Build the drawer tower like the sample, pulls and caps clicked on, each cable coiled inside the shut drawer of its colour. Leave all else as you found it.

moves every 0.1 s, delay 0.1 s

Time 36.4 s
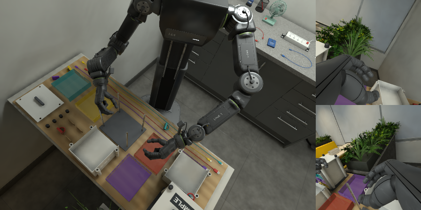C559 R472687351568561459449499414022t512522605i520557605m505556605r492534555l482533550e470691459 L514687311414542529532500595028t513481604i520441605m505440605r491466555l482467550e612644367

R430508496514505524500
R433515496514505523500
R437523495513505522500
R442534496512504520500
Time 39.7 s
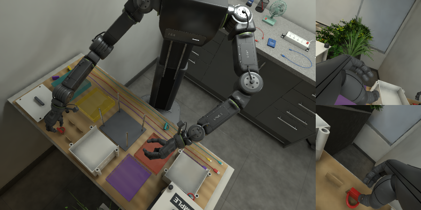C559 R404736347499600493440494421022t512522605i520557605m505556605r492534555l482533550e453676433 L514687312414542529532500595028t513481604i520441605m505440605r491466555l482467550e612644367

R501517502
R502510501
R502504501
hold
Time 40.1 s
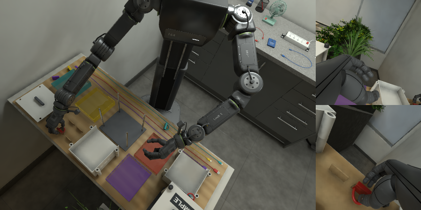C559 R404742347499600491441492420022t512522605i520557605m505556605r492534555l482533550e454676431 L514687311414542529532500595028t513481604i520441605m505440605r491466555l482467550e612644367

R501499501
Rt500504500i500497500m500497500
Rt500506500i500495500m500495500
Rt500506500i500495500m500495500
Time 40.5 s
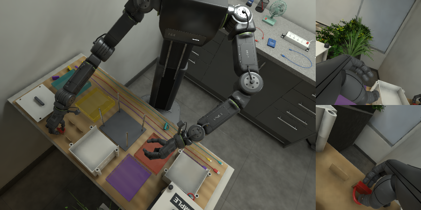C559 R404743347499600491441492420021t512522605i520556605m505556605r492534555l482533550e454676430 L514687312414542529532500595028t513481604i520441605m505440605r491466555l482467550e612644367

Rt500505500i500494500m500495500
Rt501509497i500495498m500496498l501500499
Rt500502500i500498500m500498500l501500500
Rt501507498i500496499m500497499l500500499
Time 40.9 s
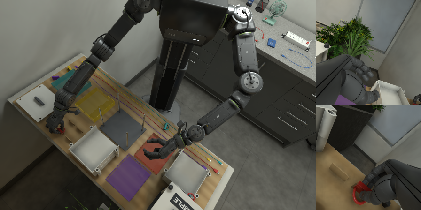C559 R404743347499600491441492420008t513529604i520550605m505550605r492534555l482533550e454676430 L514687312414542529532500595028t513481604i520441605m505440605r491466555l482467550e612644367

Rt501513496i499492498m500493498r500500498l500500498
Rt502519492i498489496m499491496
Rt502515494i498492497m499493497r500500497l501500498
Rt501512496i499493498l501500498
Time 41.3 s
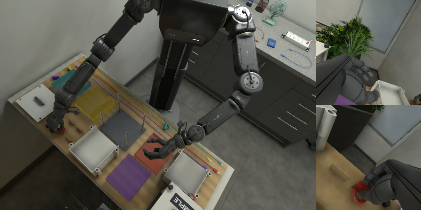C559 R404743347499600491441492420005t513531604i520549605m506549605r492534554l482533548e454676430 L514687312414542529532500595028t513481604i520441605m505440605r491466555l482467550e612644367

Rt501509497i499494498m500495498r500500498
Rt501508497i499495498m500496498r500500498l500500498
Rt501507498r500500498l500500498
Rt500505499i500497499m500498499r500500498
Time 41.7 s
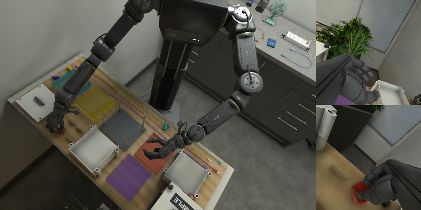C559 R404743347499600491441492420006t513530604i520549605m505549605r492533551l483533546e454676430 L514687312414542529532500595028t513481604i520441605m505440605r491466555l482467550e612644367

R502495501t500506498i500496499m500497499r500501499l500501499
R502491501t501508498
R502484502t500507498r499501499
R503478502t500506499m500497499r499501499
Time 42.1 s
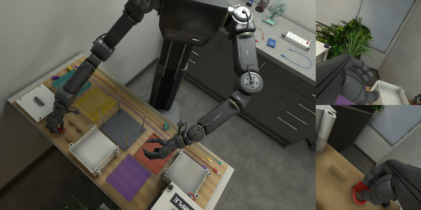C559 R404741347499600491441492420006t513530604i520549605m505549605r492534550l482534545e454676432 L514687311414542529532500595028t513481604i520441605m505440605r491466555l482467550e612644367

R509470501t500504499i499497499m500498499r500501500
R518464500l500500501
R530457498t501503499i499499499m500499499r500500502
R541453497501501500500i500499500l500499502
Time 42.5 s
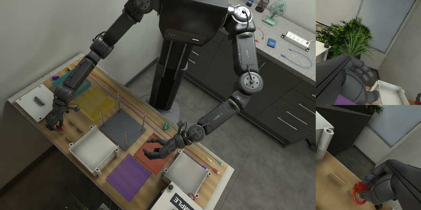C559 R407733347499600491441492420007t512529605i520549605m505549605r492535549l482534545e453677436 L514687312414542529532500595028t513481604i520441605m505440605r491466555l482467550e612644367

R550450497t501502499m500499500r500499502
R555449497t501504499i500497500m500498500
R558449497t500505499i499497499
R558449496501500499500
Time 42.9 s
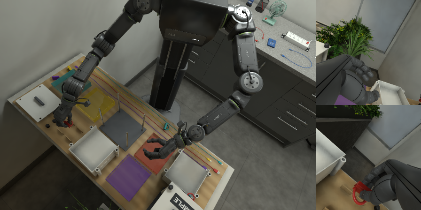C559 R422716345498600492440492420007t513529605i520549606m506549605r492534552l482533547e454679442 L514687312414542529532500595028t513481604i520441605m505440605r491466555l482467550e612644367

R555453496t500504499
R552456494t501503499i500498499e478477486
R551462494t501502499i500499499r500500501l501500501e448443486
R551471496m500499499e438419481
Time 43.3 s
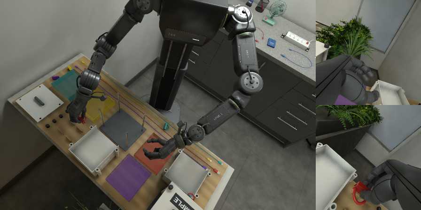C559 R444697343498600492440493420007t512529605i520549605m506549606r492534552l482533547e448673438 L514687311414542529532500595028t513481604i520441605m505440605r491466555l482467550e612644367

R551481500502500499500i500499500r500500502l500500501e451413471
R553489501503501498500t500506499i500497500m500498499r500500501e470418462
R556494501t501510497i499495499m499496498r500501499l500500499e488426454
R561497499502501498500t501511497i499494498m499495498r500500498l501500498e504431446
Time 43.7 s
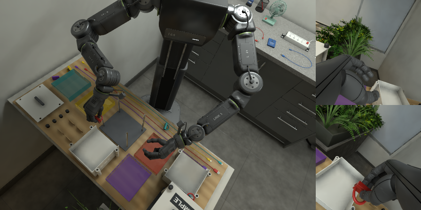C559 R463690342498600494440494420007t513529605i520549606m506549605r492534553l482533548e436645425 L514687312414543529532500595028t513481604i520441605m505440605r491466555l482467550e612644367

R567498497502501499500t501508497i499496498m499496498r500500498e520435438
R570498496502501499500t501506498m500497499r500500498l500500498e535439434
R572498495502501500500t500505499i500497499m500498499l500501499e547448435
R571501495502501500500t501506498m500497499e555461442
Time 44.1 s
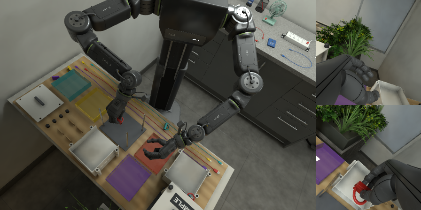C559 R484690341500600495439496421006t513530604i520549605m505549605r492534551l482533546e441629409 L514687311414542529532500595028t513481604i520441605m505440605r491466555l482467550e612644367

R570508495t501508498i499496499r499501499l500501499e561474448
R565520496502500500500e565483455
R559533497t501506498r500501499e569489461
R553544497501500500500i500497499m500497499e569503468
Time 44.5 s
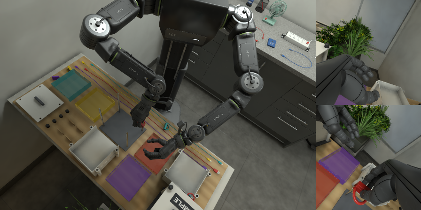C559 R509694339499600498439498421006t513530604i520549605m505549605r491535550l482534545e462617390 L514687311414542529532500595028t513481604i520441605m505440605r491466555l482467550e612643367

R548552496t500504499m500498499l500500501e562523476 Le497502500
R545557497501500499500i500498499r500499501e556540484
R544559498
R540554499
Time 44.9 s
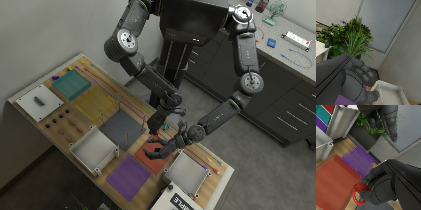C559 R528714337499600499438499421007t512529605i520549605m505549605r492535550l482534545e489627380 L514687311414542529532500595028t513481604i520441605m505440605r491466555l482467550e612644367

R534545499e534549504
R524533500t501506498e524542506
R514521501i499497499e511531507
R506511501e504519505
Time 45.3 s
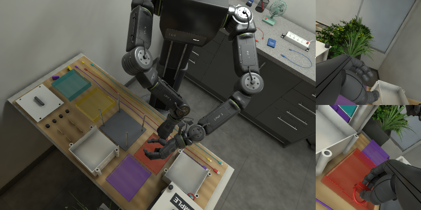C559 R540729337500600500438500421006t513530604i520549605m505549605r492534550l482534545e499641382 L515687311414542529532500595028t513481604i520441605m505440605r491466555l482467550e612644367

Rt501507498i499496499m500496499
Rt501509498i499495499m500495498r500501499l501500499
R499500502500500500500t501509497r500501498
Rl500500498
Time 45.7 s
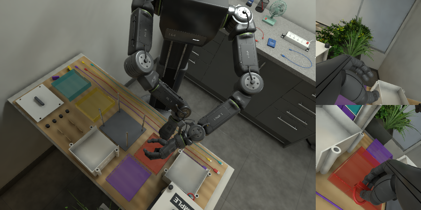C559 R541731337500600500438499421006t513530604i520549605m506549605r492535550l482534545e499644382 L514687311414542529532500595028t513481604i520441605m505440605r491466555l482467550e612644367

Rt501506498i499497499m499497499
R500499501t500505499i500497499m499498499l500500501
Rt500503499i500498499m500499499r500500501
R500500501r500499503l501499502
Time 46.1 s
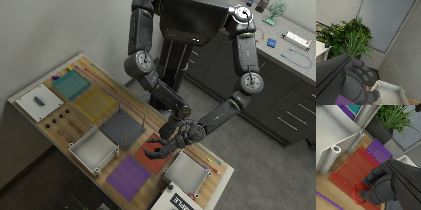C559 R541731337500600500438500421006t513530604i520549606m505549605r492535548l482534544e499644382 L514687311414542529532500595028t513481604i520441605m505440605r491466555l482467550e612644367

R500501501i500499500l500499502e500507502
R501503500t501505499i500498500r500499502e499510504
R501504500t501508498i499496499m499496499e500512504
R500505499r500501499l500501499
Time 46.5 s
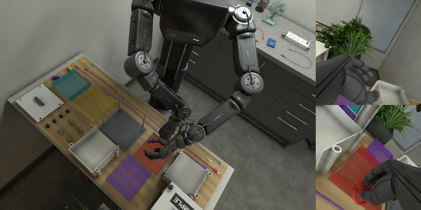C559 R541732337500600500438500421007t513529604i520549606m506549605r492534551l482533546e499645383 L514687311414542529532500595028t513481604i520441605m505440605r491466555l482467550e612644367

R500505500t501507498r500501498
R499505500500499499500t501505499i499497499m500498499
R499504500t500504499i500498499
R498503500t500503499m500499499r500499501l501499501
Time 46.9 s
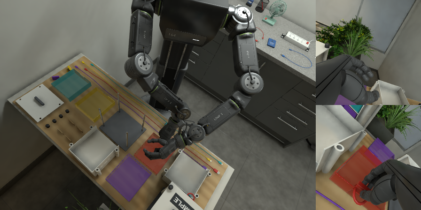C559 R542734336500600500439500421006t513530605i520549606m505549605r492535550l482534545e499648384 L514687311414542529532500595028t513481604i520441605m505440605r491466555l482467550e612644367

R498503501r500499502
Rt500502500i500499500m500499500r500499503l501499502
R499502501t501504499i499498500
Rt501507498i499497499m500497499r499500500
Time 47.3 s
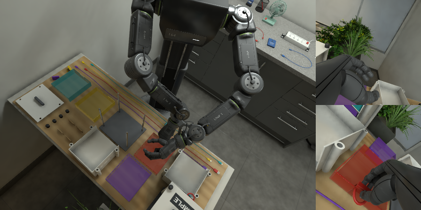C559 R541735336501600500439500421007t512529605i520549605m505549605r492534552l482533547e499649384 L514687311414542529532500595028t513481604i520441605m505440605r491466555l482467550e612644367

Rt501505499i499498499l500501499
Rt501503499i500498499m500498499
hold
Rt501503499i500499499r500500501l500500501
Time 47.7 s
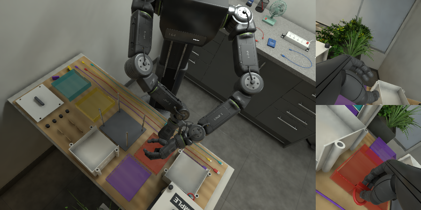C559 R541735336501600500439500421007t512529605i520549605m505549605r491534552l482534547e499649384 L514687311414542529532500595028t513481604i520441605m505440605r491466555l482467550e612644367

Ri500499500
Rt501504499
Rt501507498i499497499m500497499
Rr500500499l501500499
